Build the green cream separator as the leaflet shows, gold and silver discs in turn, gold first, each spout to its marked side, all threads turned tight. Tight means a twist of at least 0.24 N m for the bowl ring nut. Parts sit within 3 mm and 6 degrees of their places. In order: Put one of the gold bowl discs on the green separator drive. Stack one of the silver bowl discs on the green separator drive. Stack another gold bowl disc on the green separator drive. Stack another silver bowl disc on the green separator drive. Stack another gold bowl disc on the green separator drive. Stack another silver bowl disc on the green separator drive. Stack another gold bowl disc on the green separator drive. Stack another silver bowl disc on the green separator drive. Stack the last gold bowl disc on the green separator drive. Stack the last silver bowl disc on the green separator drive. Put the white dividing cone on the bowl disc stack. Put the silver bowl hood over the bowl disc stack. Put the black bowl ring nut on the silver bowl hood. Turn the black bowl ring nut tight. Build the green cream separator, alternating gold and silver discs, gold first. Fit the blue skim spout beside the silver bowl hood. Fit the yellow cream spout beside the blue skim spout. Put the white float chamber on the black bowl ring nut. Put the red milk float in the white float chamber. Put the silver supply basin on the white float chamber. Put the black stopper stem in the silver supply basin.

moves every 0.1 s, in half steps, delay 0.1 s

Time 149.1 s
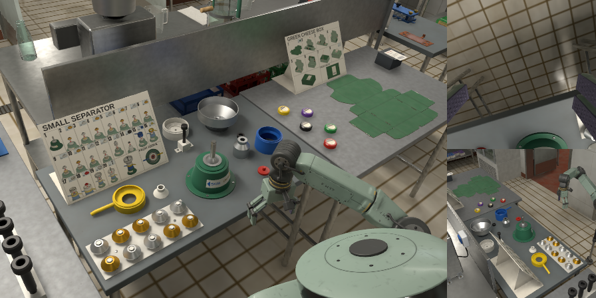C540 R555731451500600500404500470120e631694408

hold
R500494500
R500480500e500482500
R500464500e500464500
R500452500e500452500
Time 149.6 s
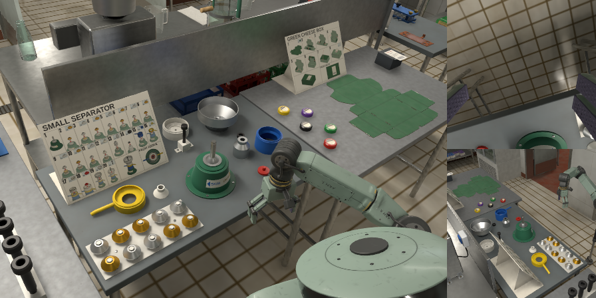C540 R555728451500600500404500470120e631693408

R500452500e500454500
R500456500e500456500
R500474500e502468499
R500492500
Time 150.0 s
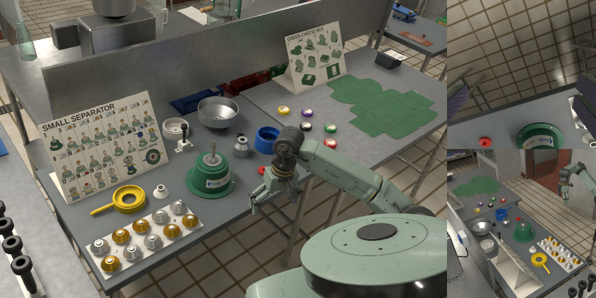C540 R555719451500600500404500470120e631683408

hold
hold
hold
hold
Re500506506
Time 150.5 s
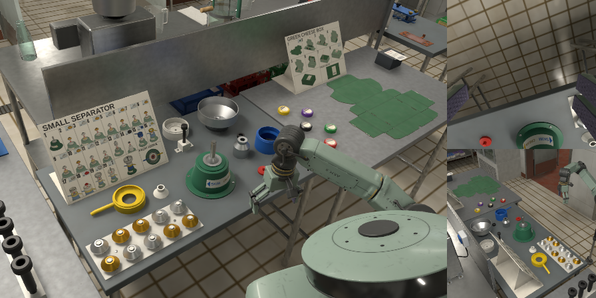C540 R555718451500600500404500470120e631682408

Re502522516
Re502526521
hold
hold
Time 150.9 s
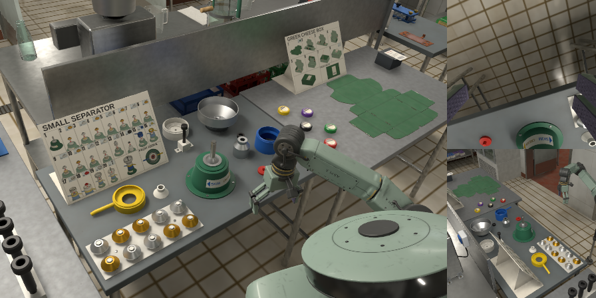C540 R555718451500600500404500470120e631685411

hold
B501500500
B506496499
B515491499
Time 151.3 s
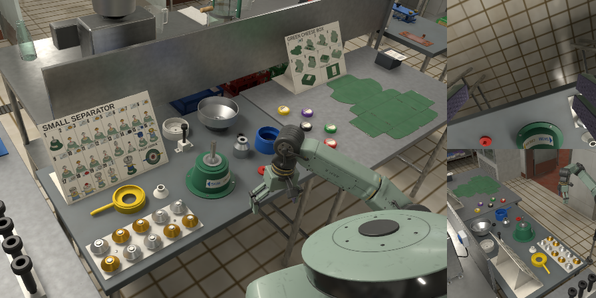C540 R555718451500600500404500470120e631685411

B526484498
B537478497
B545473496
B552469495
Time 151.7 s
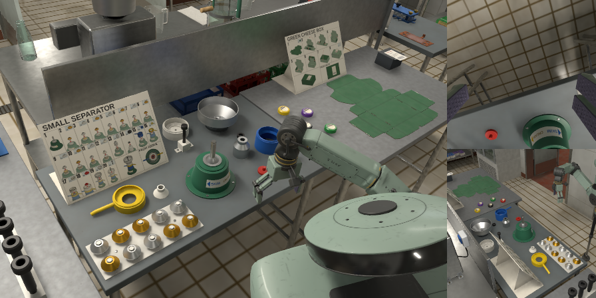C540 R559718464500600500404500471120e634685421

B556467495
B558465495
B560464495
B558465495
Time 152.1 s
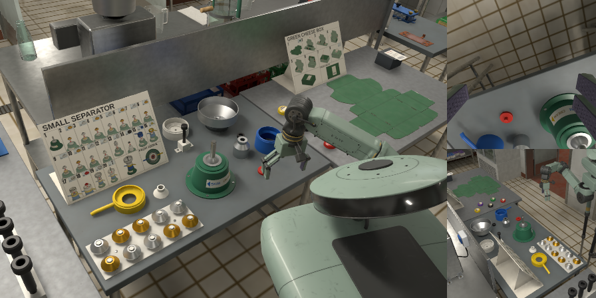C540 R568718491500600500404500472120e642685446

B556467495
B550470496
B542475497
B534479497
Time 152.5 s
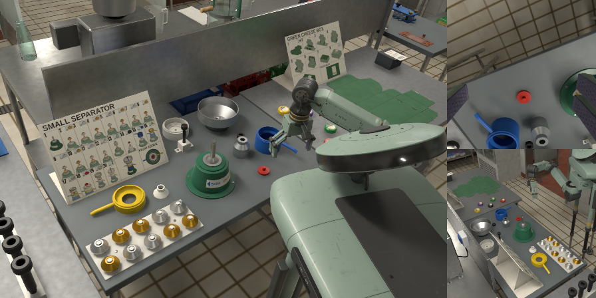C540 R576719516500600500404500474120e650685471

B525485498
B514492498
hold
hold
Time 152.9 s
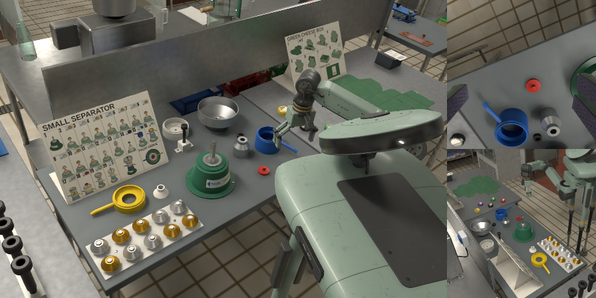C540 R580719527500600500403500474120e654685483

hold
hold
hold
hold
R478510487500508500460
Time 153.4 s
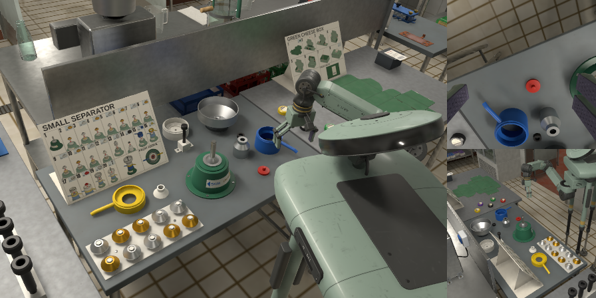C540 R580718526500600500403500474120e654685483

R452520476500518500460
R425530461500528500460
R413536454500534500460e464488540
R408538450500536500460e457504560
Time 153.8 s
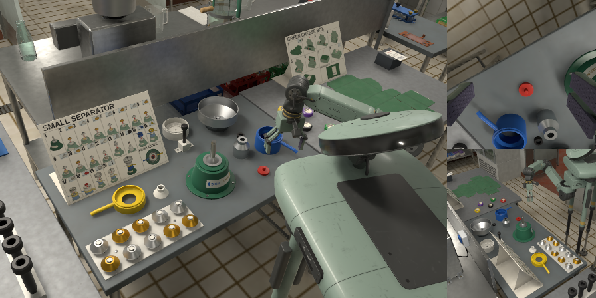C540 R569723520500600500401500488106e651682485

R403540450501536502464e448510570
R404538452501536502500e440512571
R403538450499536503500e428516575
R404540452498536501500e418528581
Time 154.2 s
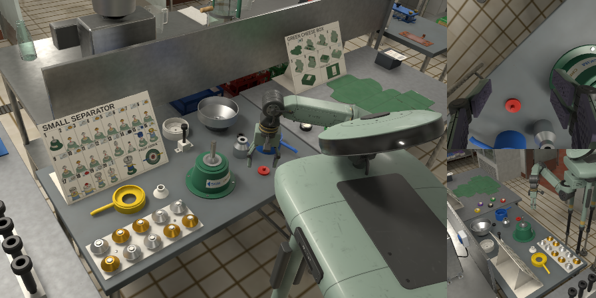C540 R550731510501600501401500514070e640683498

R406538451498536501500e409526576
R403540450501538502500e399526572
R402538448501538502500e395510556
R405538449501536502500e390514549
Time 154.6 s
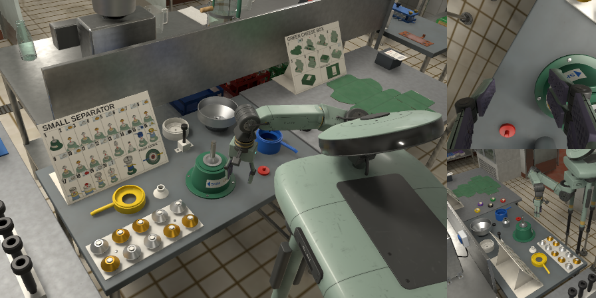C540 R530739499501600500408500539066e621687513

R406538451501536502500e387512540
R404540452499538503500e383524537
R406538451499538503500e385518524
R406538451501536502500e387508512
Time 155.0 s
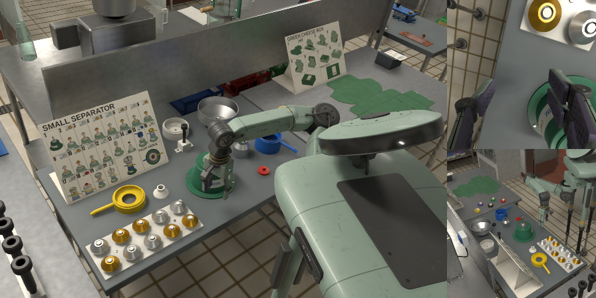C540 R511747489501600500421501561066e597690522

R406536453501534502500e385522508
R423530461501530502500e405528505
R444524472501522502500
R469512486501512502500
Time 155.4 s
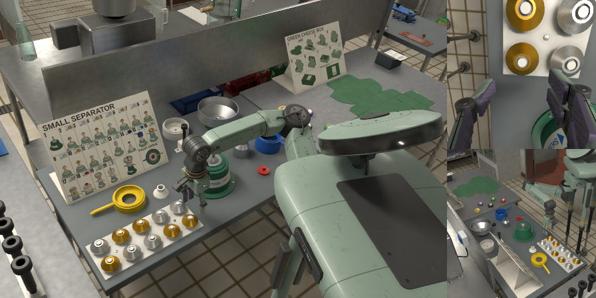C540 R494754479501600500437500577066e574694523

hold
hold
R501500502
R500504500
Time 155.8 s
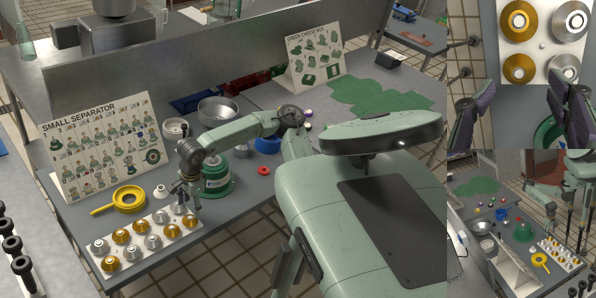C540 R492755478500600500439500579066e570694523

R502518499
R504534499500502500500
R504550499
R501558497
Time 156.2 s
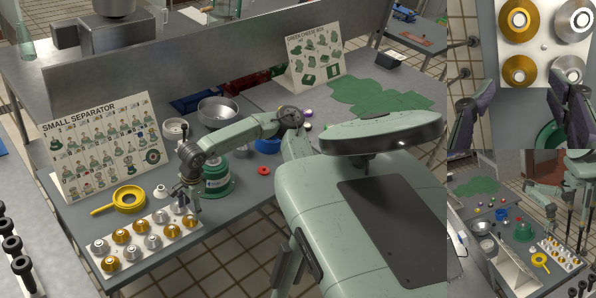C540 R492760478500600500440500580066e570695523

R501552497
R500538500
R500522500
R500510500
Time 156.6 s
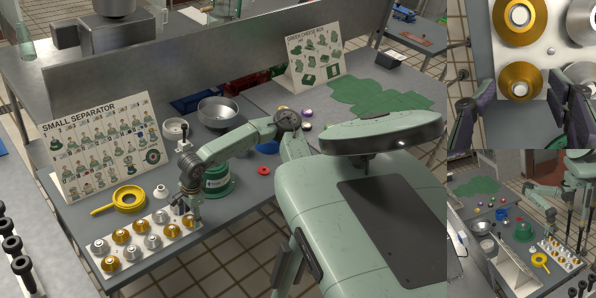C540 R492769478500600500440500580066e569700524

hold
hold
R500500500498500501488
hold
hold
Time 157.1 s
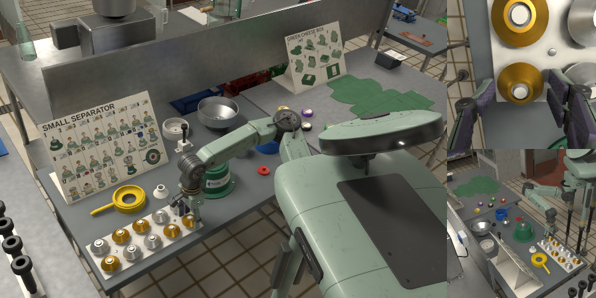C540 R492770478500600500440500580065e569701525

hold
hold
hold
R500472500
R501442504
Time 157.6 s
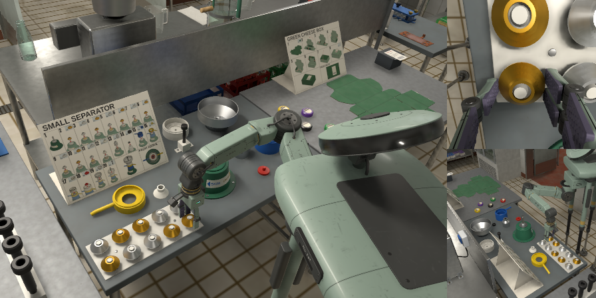C540 R492770478500600499440500580057e569701525

R507414517
R510400531
R514400548
R520404563
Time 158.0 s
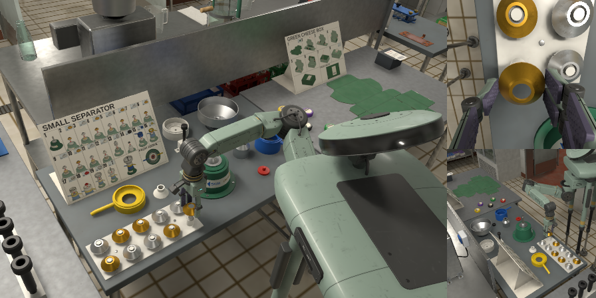C540 R493755481499600499440500580057e573694523

R525414574
R526422578
R527426586
R528434588
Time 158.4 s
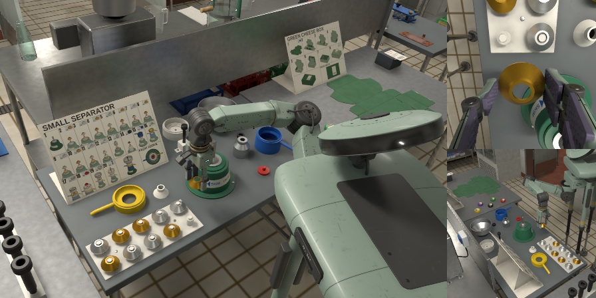C540 R497736495499600499440500580057e583689522

R530442593502500499500
R532450599
R534464605
R533478601
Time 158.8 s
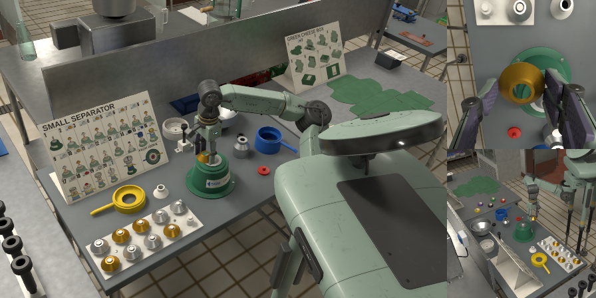C540 R503724514499600499440500580057e590687521

R527494586
R520502563
R511506534
R503502514
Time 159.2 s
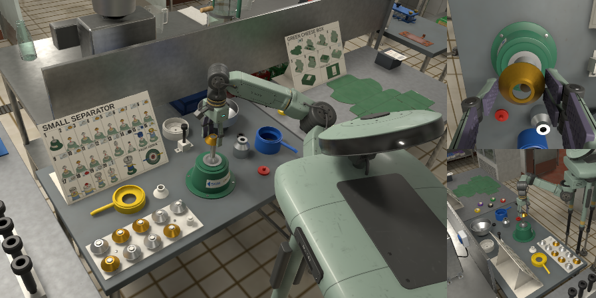C540 R509721532500600499440500580057e594689522

hold
hold
hold
hold
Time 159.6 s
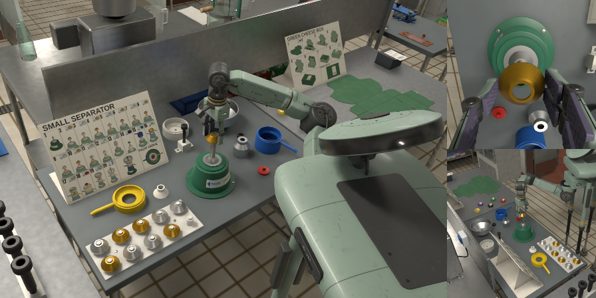C540 R509721533500600500440500580057e594689522

R499500498
hold
R499500498
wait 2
R499518498
R501538497
R502552499
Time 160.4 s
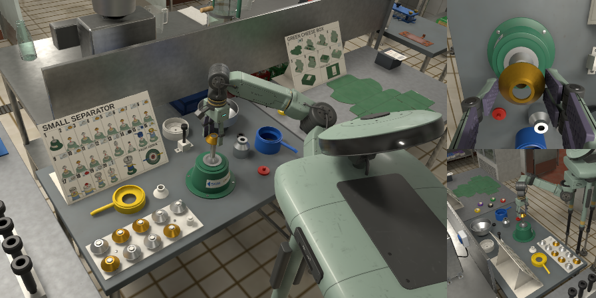C540 R509724533500600500440500580057e595689522

R500552500
R500564500
R500576500
R501570502
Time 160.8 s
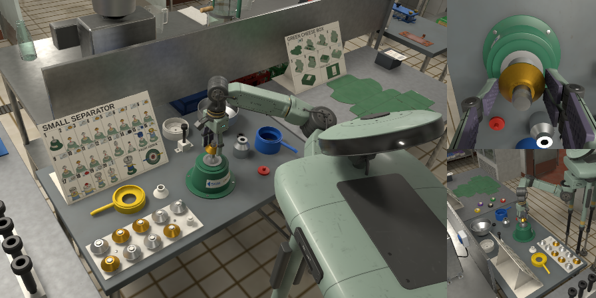C540 R509736533500600500440500580057e597695524

R500552500
R500532500
R500514500500500500509
R500502500
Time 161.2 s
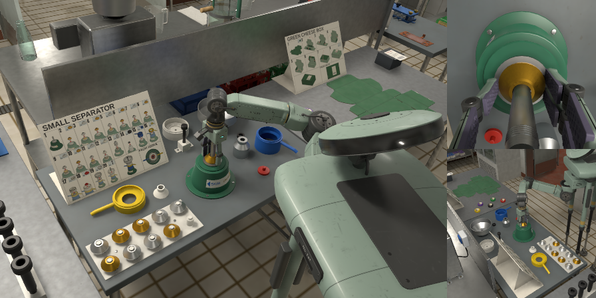C540 R509746533500600500440500580057e598700525

R500500500
hold
hold
hold
R499476496
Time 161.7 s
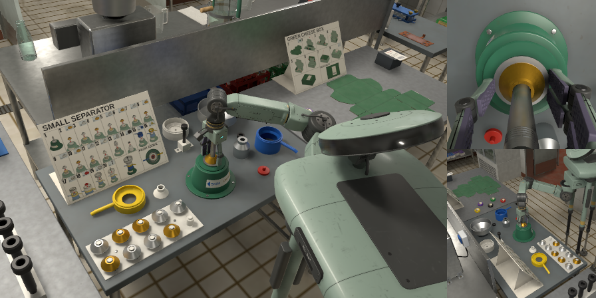C540 R509746533500600500440500580066e598700525

R495452491
R482446477
R470460462
R457486444
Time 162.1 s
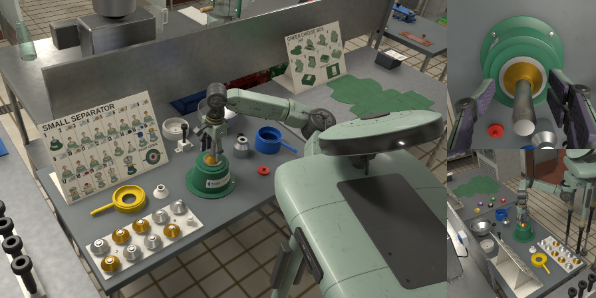C540 R508738531500600500440500580066e596697524

R446508429
R440528418
R438540419
R438550419
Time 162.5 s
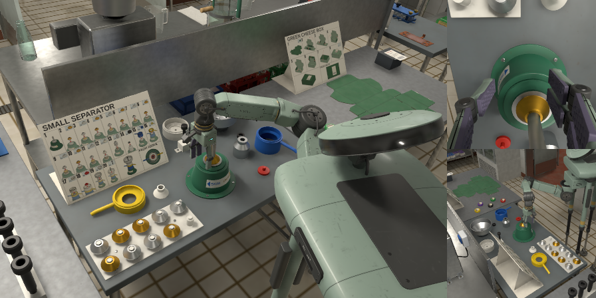C540 R498739517500600500440500580066e586694524

R442556424e435524504
R446564429
R451568435
R463560448
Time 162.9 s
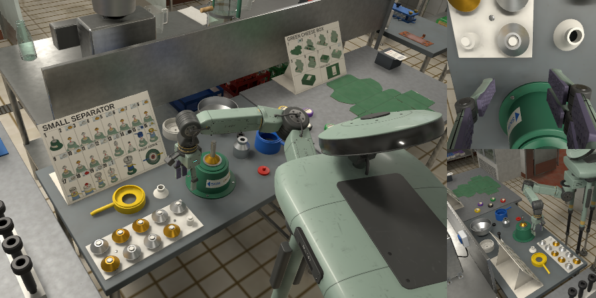C540 R486750501500600500440500580066e573698525

R472546462
R486524480
R496508495
hold
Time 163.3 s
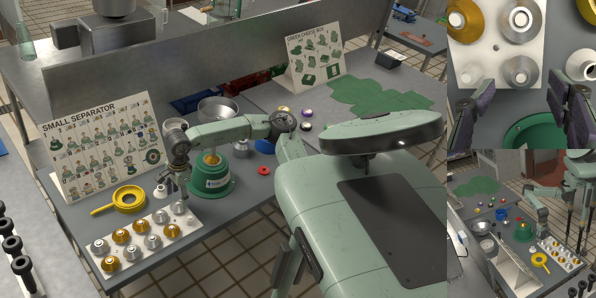C540 R480760493500600500440500580066e565702524

R501500502500498500500
hold
hold
R499520498
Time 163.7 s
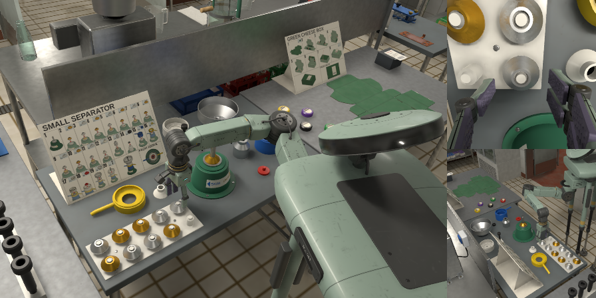C540 R480760493500600500439500579066e565702524

R497540499
R499550498
R500542500
R500526500
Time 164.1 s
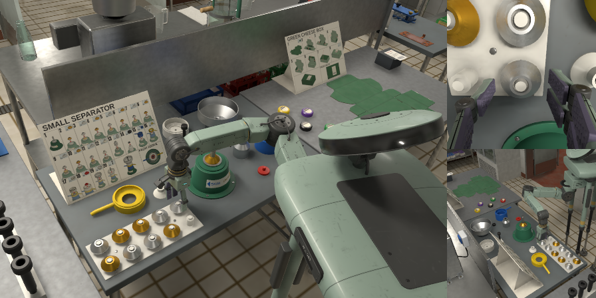C540 R480766493500600500439500579066e564705525

R500512500
hold
hold
R500500500501500502488
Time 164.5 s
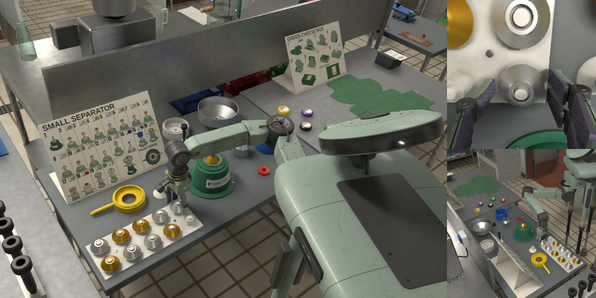C540 R480770493500600500439500579066e564707525

hold
hold
hold
hold
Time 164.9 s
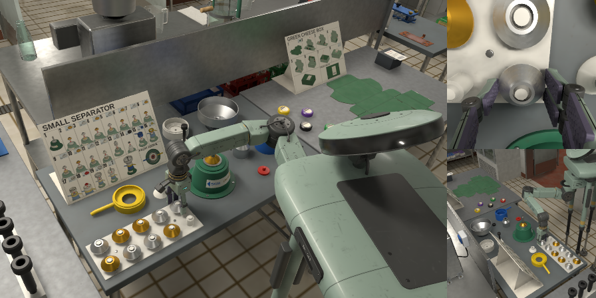C540 R480770493499600500439499579057e565707525

hold
R500476500
R501448502
R506420510
R514408520
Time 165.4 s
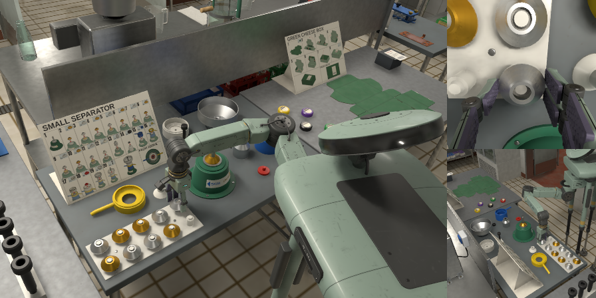C540 R480765493499600500439499579057e565704525

R526406533
R534408543
R539416549
R541420555499500498500
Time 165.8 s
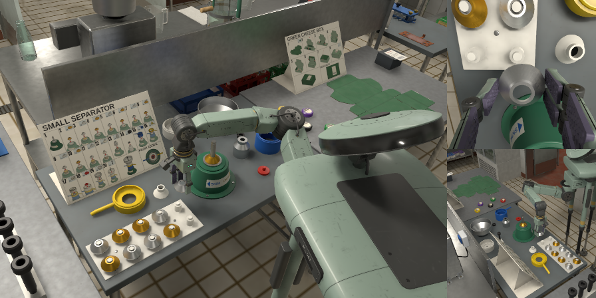C540 R485746499499600500439499579057e571696524

R543424561
R546430564
R550438567
R554444571
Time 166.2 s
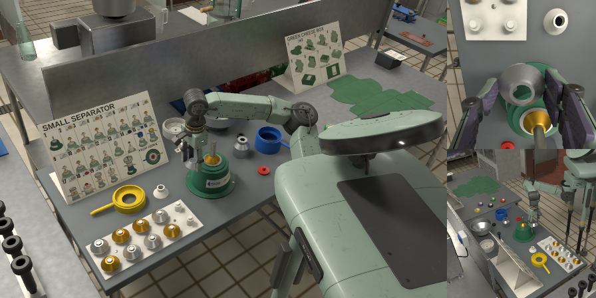C540 R493731511499600500439500579057e581690523

R556458577
R556474577
R549490565
R536500548
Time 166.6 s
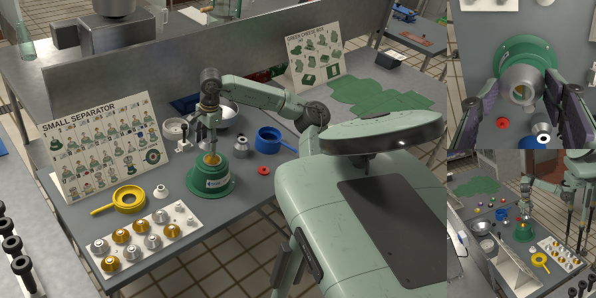C540 R504721526500600500439500579057e590689522

R518504525
hold
hold
hold
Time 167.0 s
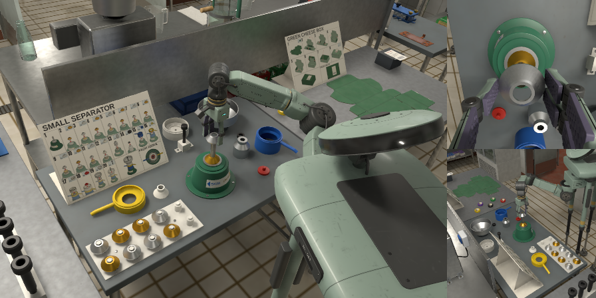C540 R509722533500600500439500579057e594690522

R500518500
R500536500
R500548500
R500552500
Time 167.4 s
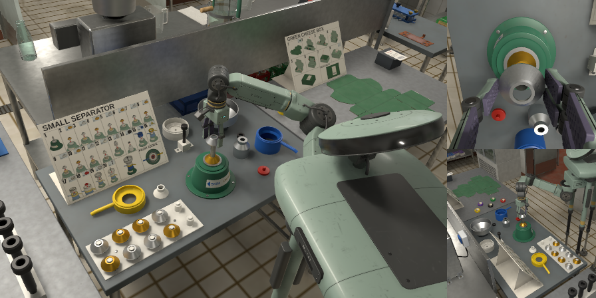C540 R509725533500600500439500579057e595691523

R499562498
R500572500e515512500
R500566500e514504499
R502548499
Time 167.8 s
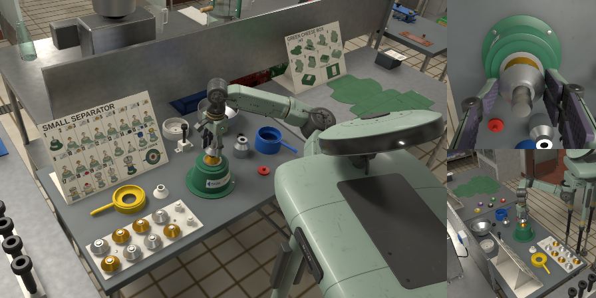C540 R509738533500600500439500579057e597696524

R500528500
R500514500500500500509
hold
R500500500
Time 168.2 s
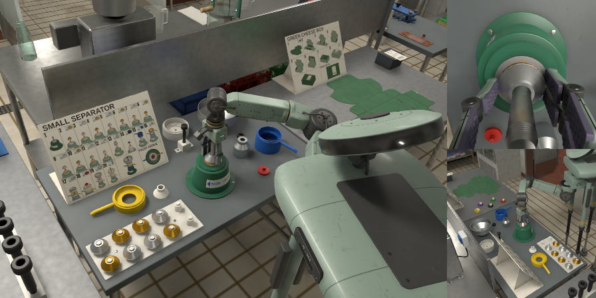C540 R509745533500600500439500579057e598697524

hold
hold
hold
R497474497
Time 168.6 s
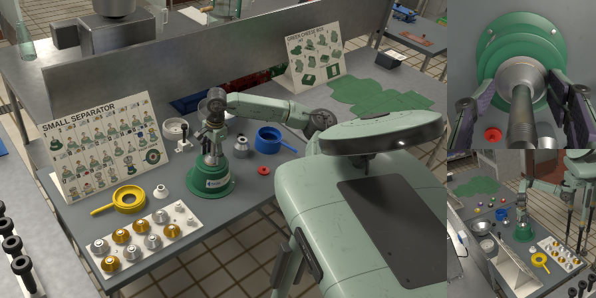C540 R509745533500600500439500579066e598697524

R493450492
R481438478
R468448463
R451470446
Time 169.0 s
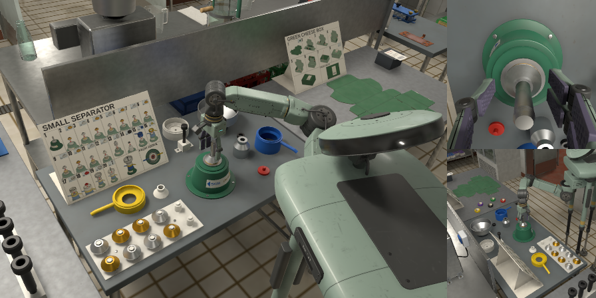C540 R507736530500600500439500579066e596693523

R440494429
R438520417
R439534414
R445546414
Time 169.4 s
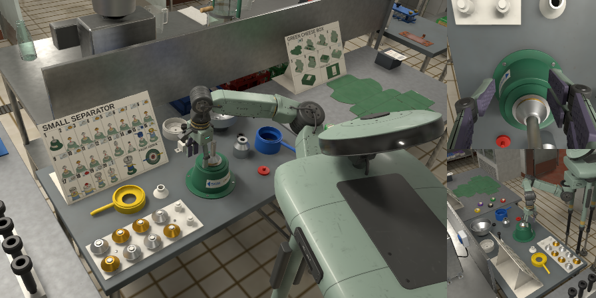C540 R495735515501600500439500579066e585690523

R449552413
R454554410
R460552408
R464550407
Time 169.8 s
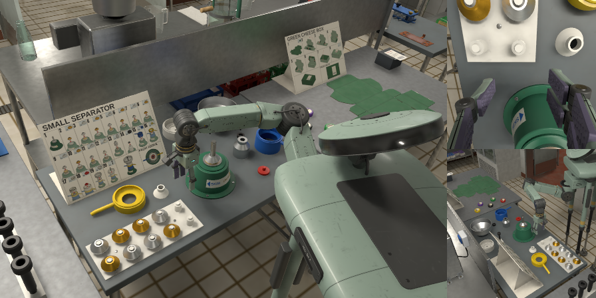C540 R485746497501600500439500579066e573691522

R467550404
R473548403
R477544404
R483532419
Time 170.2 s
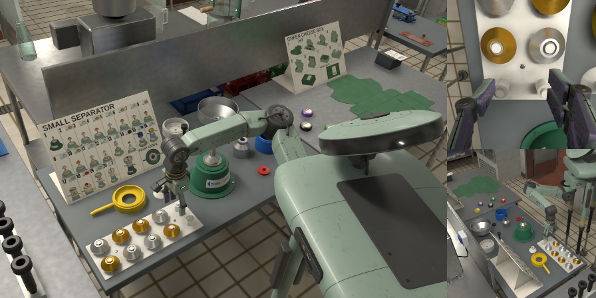C540 R479756477501600501439500579066e560693520

R489520438
R496510467
R497504488
hold
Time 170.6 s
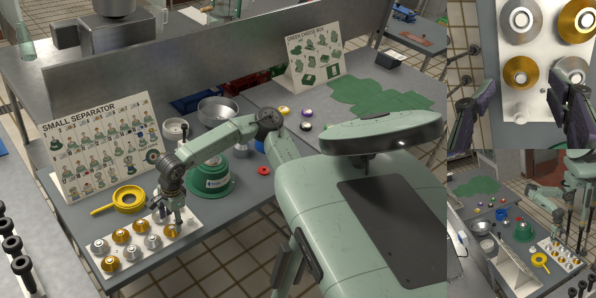C540 R477760466500600501439500579066e551694517

hold
hold
hold
R500520500
R500540500
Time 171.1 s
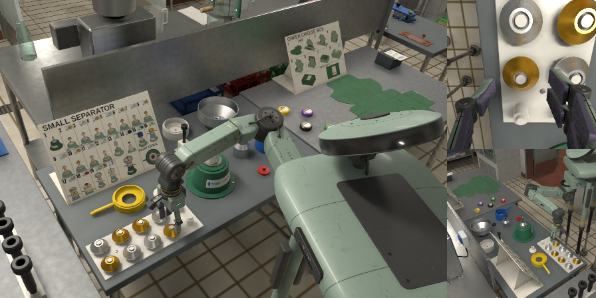C540 R477760466500600500439500579066e551694517

R500548500
R502540499
R502526499
R500514500
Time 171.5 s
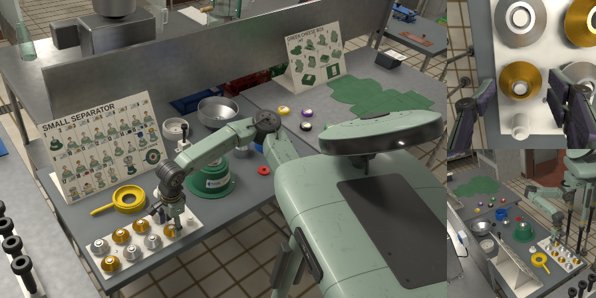C540 R477768466500600500439500579066e550697518

hold
hold
R500500500500500500488
hold
